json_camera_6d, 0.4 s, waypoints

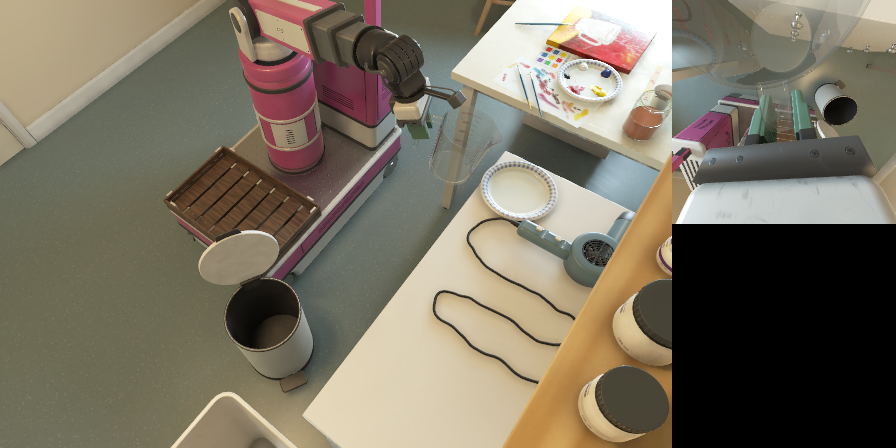R 188 -208 1075, 36 57 74, -33 82 -47, 22. Camera 1792, -8 -52 -85
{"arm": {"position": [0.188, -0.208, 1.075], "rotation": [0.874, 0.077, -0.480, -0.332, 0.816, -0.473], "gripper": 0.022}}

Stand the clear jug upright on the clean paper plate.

{"arm": {"position": [0.315, -0.201, 1.079], "rotation": [0.731, 0.132, -0.669, -0.516, 0.749, -0.415], "gripper": 0.000}}
